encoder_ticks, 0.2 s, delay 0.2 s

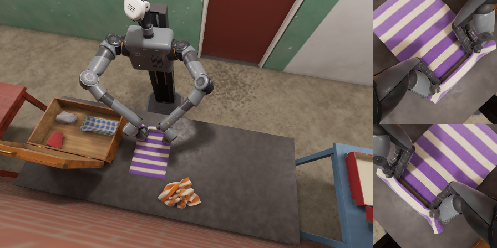R joints 88 36 -104 87 114 -55 52, 496 -12 793, -75 10 -66, 66 17 -73, 0, tips 17 36 124, 24 52 125, 6 49 126, -13 48 121. L joints 88 51 -109 91 118 -56 33, 501 138 796, -75 -5 -66, -65 25 72, 0, tips 16 -37 124, 24 -53 126, 6 -53 126, -13 -48 121. Torso joints 618. Base. Camera 930 286 1999, -39 -1 -92, -9 100 3
3046,2461,862,3036,3346,1418,2642,0,17,36,124,24,52,125,6,49,126,-13,48,121,3048,2627,807,3083,3394,1415,2421,0,16,-37,124,24,-53,126,6,-53,126,-13,-48,121,618,0,0,2048

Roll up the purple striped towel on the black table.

3030,2441,881,2980,3363,1384,2603,0,23,79,100,22,25,111,6,35,117,-13,48,121,3031,2597,824,3022,3412,1377,2392,0,24,-79,99,22,-25,112,6,-39,117,-12,-48,121,618,0,0,2048
